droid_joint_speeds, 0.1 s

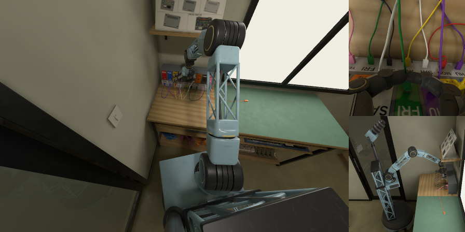R joints 14 47 9 82 -11 42 -71, 877 -117 909, 17 -4 -98, 34 94 2, 0, tips 0 -13 158, 30 126 155, 0 7 161, -30 126 156. Torso joints 484. Base. Camera 11 188 1625, 56 -12 -82, -21 -98 0

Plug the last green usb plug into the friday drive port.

[-0.03, 0.02, 0.00, -0.05, 0.00, 0.02, 0.02, 1.00, 0.000, 0.000, 0.000, 0.000, 0.000, 0.000, 0.000, 0.000, 0.000, 0.000, 0.000, 0.000, 0.000, 0.000, 0.000, 0.00]
